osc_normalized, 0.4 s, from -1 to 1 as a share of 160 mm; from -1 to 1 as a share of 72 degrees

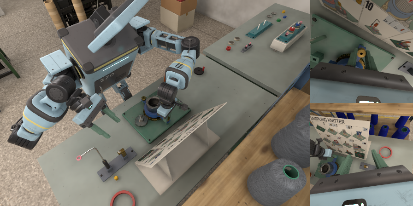R 531 -244 1175, 63 31 -71, 44 -90 0, 60. L 516 47 924, 0 1 -100, 24 -97 -1, 23. Base. Camera 911 -336 1750, -49 38 -78, 66 75 -4

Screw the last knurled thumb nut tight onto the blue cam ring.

[0.000, 0.000, 0.000, 0.000, 0.000, 0.000, -0.09, 0.001, 0.000, -0.040, 0.000, 0.000, 0.000, 0.99, 0.000, 0.000, 0.000]
